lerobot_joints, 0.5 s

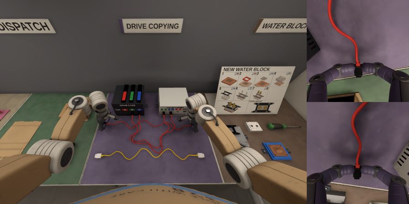R joints 26 1 -22 72 -1 -96 9, 442 -226 22, 6 -18 -98, 98 21 2, 10, tips 0 -14 129, 0 13 131. L joints 32 6 -6 63 -58 -92 48, 451 282 23, 6 17 -98, -98 21 -3, 10, tips 0 14 129, 0 -13 130. Torso joints 644. Base. Head 0 50. Camera 93 1 658, 64 0 -77, 0 -100 0
{"right_j1.pos": 25.8, "right_j2.pos": 1.4, "right_j3.pos": -22.0, "right_j4.pos": 72.3, "right_j5.pos": -1.3, "right_j6.pos": -95.8, "right_j7.pos": 8.7, "right_grip.pos": 8, "right_thumb_x.pos": 0.0, "right_thumb_y.pos": -14.1, "right_thumb_z.pos": 129.3, "right_index_x.pos": 0.0, "right_index_y.pos": 12.6, "right_index_z.pos": 130.6, "left_j1.pos": 31.7, "left_j2.pos": 6.0, "left_j3.pos": -6.0, "left_j4.pos": 63.4, "left_j5.pos": -57.6, "left_j6.pos": -91.7, "left_j7.pos": 47.8, "left_grip.pos": 8, "left_thumb_x.pos": 0.0, "left_thumb_y.pos": 14.1, "left_thumb_z.pos": 129.2, "left_index_x.pos": 0.0, "left_index_y.pos": -12.9, "left_index_z.pos": 130.3, "t1.pos": 643.6, "forward.pos": 0.0, "left.pos": 0.0, "turn_left.pos": 0.0, "pan.pos": 0.0, "tilt.pos": 50.0}

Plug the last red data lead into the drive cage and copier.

{"right_j1.pos": 24.8, "right_j2.pos": -1.2, "right_j3.pos": -13.2, "right_j4.pos": 81.3, "right_j5.pos": -17.0, "right_j6.pos": -99.7, "right_j7.pos": -15.8, "right_grip.pos": 0, "right_thumb_x.pos": 0.0, "right_thumb_y.pos": 5.6, "right_thumb_z.pos": 115.3, "right_index_x.pos": 0.0, "right_index_y.pos": -17.5, "right_index_z.pos": 105.5, "left_j1.pos": 32.5, "left_j2.pos": -0.1, "left_j3.pos": 1.7, "left_j4.pos": 67.6, "left_j5.pos": -70.4, "left_j6.pos": -96.8, "left_j7.pos": 23.6, "left_grip.pos": 0, "left_thumb_x.pos": 0.0, "left_thumb_y.pos": -6.9, "left_thumb_z.pos": 113.2, "left_index_x.pos": 0.0, "left_index_y.pos": 19.1, "left_index_z.pos": 102.3, "t1.pos": 643.0, "forward.pos": 0.0, "left.pos": 0.0, "turn_left.pos": 0.0, "pan.pos": -0.1, "tilt.pos": 50.0}
